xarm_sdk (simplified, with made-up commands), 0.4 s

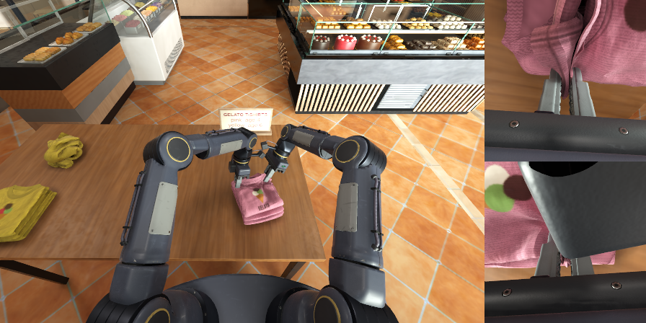R 567 -103 895, -31 41 -86, 94 29 -19, 9. L 536 22 893, -23 15 -96, -94 -29 18, 8. Base. Head 0 49. Camera 53 -1 1592, 66 0 -75, 0 -100 0
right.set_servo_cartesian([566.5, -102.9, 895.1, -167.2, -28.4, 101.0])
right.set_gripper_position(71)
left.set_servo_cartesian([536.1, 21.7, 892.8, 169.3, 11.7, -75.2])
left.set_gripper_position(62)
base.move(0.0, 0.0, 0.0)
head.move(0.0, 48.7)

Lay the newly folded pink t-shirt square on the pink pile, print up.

right.set_servo_cartesian([572.7, -101.0, 880.8, -169.6, -28.2, 102.1])
right.set_gripper_position(43)
left.set_servo_cartesian([542.1, 24.9, 878.7, 171.1, 11.5, -74.9])
left.set_gripper_position(37)
base.move(0.0, 0.1, 0.0)
head.move(0.1, 48.7)
